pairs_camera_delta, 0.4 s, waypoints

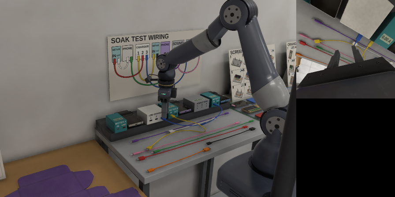R 73 62 1196, -1 93 36, 22 -35 91, 40. Base. Camera 591, 1 -94 -35

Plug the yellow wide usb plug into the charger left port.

position x=-35 y=+19 z=-55 rotation rx=+0.0 ry=-31.2 rz=-11.6 | base forward=+0 left=+0 turn_left=+0.0
